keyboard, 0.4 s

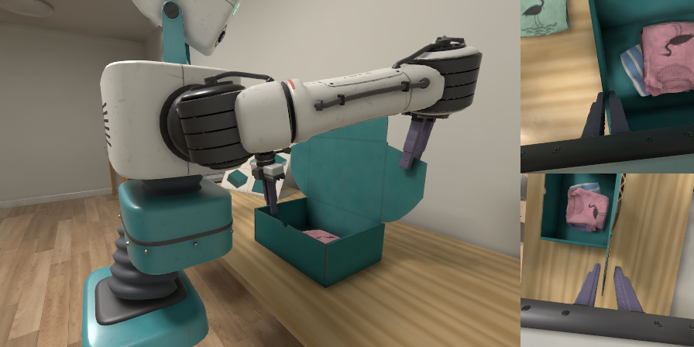R 381 109 669, -11 98 16, 83 1 55, 27. L 41 305 879, 13 99 9, 55 0 -83, 9. Base. Camera 405, 0 20 98, 100 0 0

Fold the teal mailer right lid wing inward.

R> x8 L> x2
